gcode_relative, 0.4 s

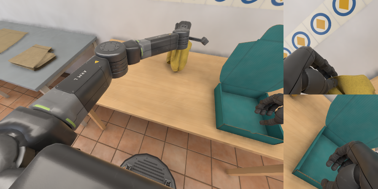R 377 -317 202, 0 0 -100, 100 0 0, 26, tips 15 26 124, 21 68 125, 4 67 126, -13 67 122, -28 70 109. L 788 3 241, 64 0 -76, -76 0 -64, 0, tips 14 -39 125, 20 -54 126, 4 -51 126, -13 -47 122, -28 -49 109. Base. Head 18 51. Camera 88 21 565, 56 20 -80, 32 -95 -2

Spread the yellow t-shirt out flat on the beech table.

T1 G91 G1 X0.0 Y0.0 Z0.0 A0.0 B0.0 C0.0 S26.5
T2 G91 G1 X-12.5 Y0.3 Z-8.3
